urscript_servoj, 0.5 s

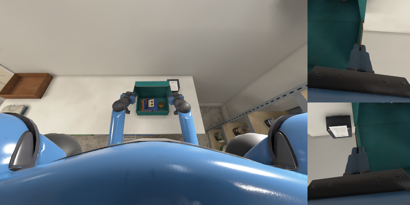R joints -10 -15 123 1 -57 -2, 505 -137 223, 77 15 -62, -21 98 -2, 3. L joints -4 -14 123 8 -58 -11, 511 158 223, 77 -18 -62, 24 97 2, 3. Torso joints 811. Base. Head 0 63. Camera 92 0 897, 46 0 -89, 0 -100 0
servoj([-0.1755, -0.2547, 2.1498, 0.0177, -0.9900, -0.0428]) # right
rq_move(248) # right
servoj([-0.0711, -0.2428, 2.1429, 0.1434, -1.0084, -0.1955]) # left
rq_move(248) # left
set_torso([0.811])
set_base([0.000, 0.000, 0.0000])
set_head([-0.0001, 1.0979])

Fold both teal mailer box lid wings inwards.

servoj([-0.4074, -0.2103, 2.1122, -0.3990, -1.0915, 0.4915]) # right
rq_move(243) # right
servoj([-0.3156, -0.2234, 2.1258, -0.2972, -1.0531, 0.3632]) # left
rq_move(244) # left
